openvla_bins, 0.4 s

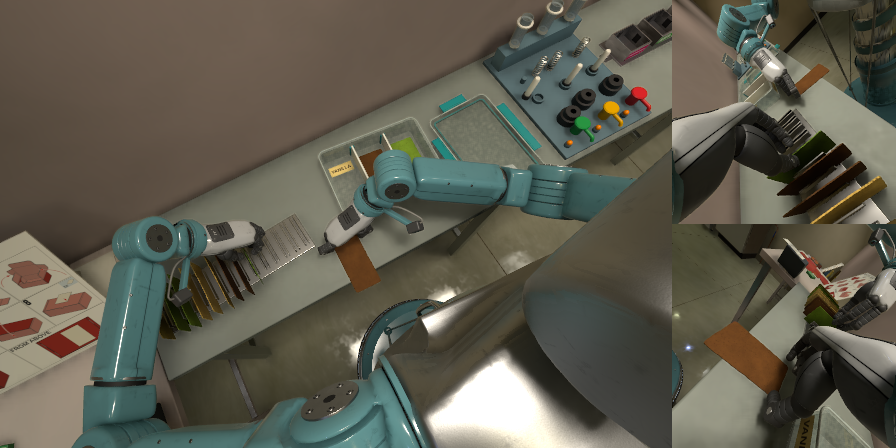R 22 41 809, 5 33 94, -90 43 -10, 36, tips 15 12 112, 15 82 113, 6 44 74. L -177 55 745, 1 35 94, -86 49 -17, 14, tips 15 -32 125, 21 -62 126, 4 -62 125. Base. Camera 786, -5 -33 -94

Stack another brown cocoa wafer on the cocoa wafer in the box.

128 130 134 128 128 128 97 128 128 128 128 128 128 128 128 128 125 132 135 132 133 126 39 128 128 128 128 128 128 128 128 128 128 128 128
